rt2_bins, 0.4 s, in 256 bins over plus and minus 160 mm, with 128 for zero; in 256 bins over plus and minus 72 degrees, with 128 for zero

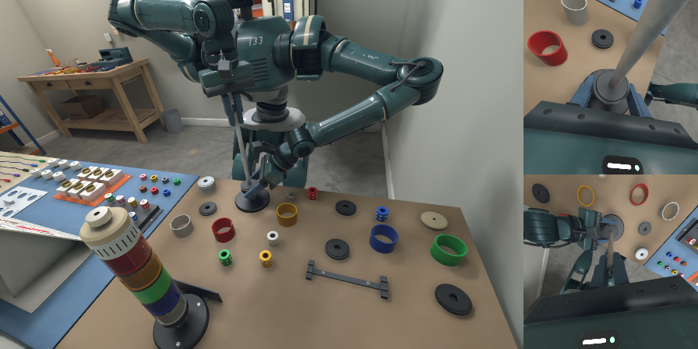R 389 102 270, 0 1 -100, 71 -71 -1, 11. L 390 104 51, 23 -70 -68, -95 -32 0, 55. Base. Camera 857 391 500, -71 -37 -60, -37 92 -13

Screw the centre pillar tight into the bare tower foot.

0 127 129 127 127 128 54 255 128 128 128 128 128 128 149 128 128 128
